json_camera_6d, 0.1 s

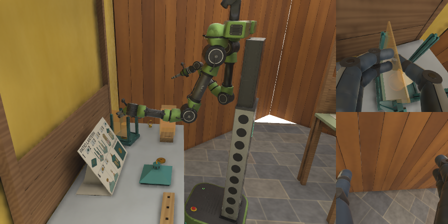R 103 -335 2113, -38 2 92, 81 -48 35, 126, tips 0 -75 146, 12 74 147, -12 74 147. L -335 13 1656, -70 26 67, 54 -43 72, 0, tips 0 9 145, 12 -5 141, -12 -5 142. Base. Camera 875, 2 -93 -37
{"right": {"position": [0.103, -0.335, 2.113], "rotation": [-0.450, -0.878, -0.166, 0.807, -0.479, 0.347], "gripper": 0.126, "thumb": [0.000, -0.075, 0.146], "index": [0.012, 0.074, 0.147], "middle": [-0.012, 0.074, 0.147]}, "left": {"position": [-0.335, 0.013, 1.656], "rotation": [-0.478, -0.863, -0.163, 0.536, -0.434, 0.725], "gripper": 0.000, "thumb": [0.000, 0.009, 0.145], "index": [0.012, -0.005, 0.141], "middle": [-0.012, -0.005, 0.142]}, "base": [0.000, 0.000, 0.000]}

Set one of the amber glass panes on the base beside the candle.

{"right": {"position": [0.103, -0.335, 2.113], "rotation": [-0.449, -0.878, -0.166, 0.807, -0.478, 0.346], "gripper": 0.126, "thumb": [0.000, -0.075, 0.146], "index": [0.012, 0.074, 0.147], "middle": [-0.012, 0.074, 0.147]}, "left": {"position": [-0.335, 0.045, 1.668], "rotation": [-0.479, -0.863, -0.161, 0.534, -0.432, 0.727], "gripper": 0.000, "thumb": [0.000, -0.013, 0.134], "index": [0.012, 0.014, 0.129], "middle": [-0.012, 0.015, 0.129]}, "base": [0.000, 0.000, 0.000]}
